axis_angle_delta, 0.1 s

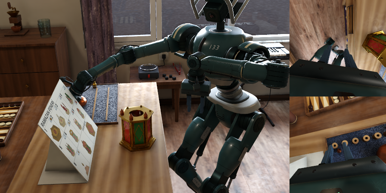R 703 -389 72, 54 -34 -77, -53 -85 1, 30. L 338 192 197, 0 0 -100, 60 -80 0, 40. Base. Camera 1232 1194 880, -49 -76 -42, -83 56 -3

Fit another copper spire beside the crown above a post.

right position: 0.1 0.2 -0.4; rotation: 0.01 -0.65 0.76 0.4
left position: 0.0 0.0 0.0
base: 0.0 0.0 0.0
